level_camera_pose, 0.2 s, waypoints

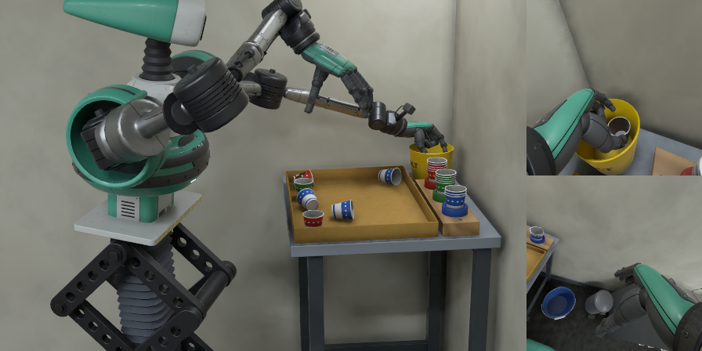R 133 361 1485, 0 100 0, 96 0 -28, 96, tips 15 -12 123, 21 106 124, 4 106 125, -13 107 122, -28 104 102. L 480 665 2127, 52 83 -20, -68 26 -69, 34, tips 14 -13 124, 15 -80 125, 6 -44 69, -10 -40 61, -22 -40 55. Base. Camera 748, -1 32 95, 100 4 0
R533590621500600500596500472096t500500500i500500500m500500500r500500500l500500500 L620666782552583480432526431034t500500500i500500500m500500500r500500500l500500500 B500500500

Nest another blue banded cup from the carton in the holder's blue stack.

L620666782552583480432526431037t500501500i500498500m500499504r500500503l501501502
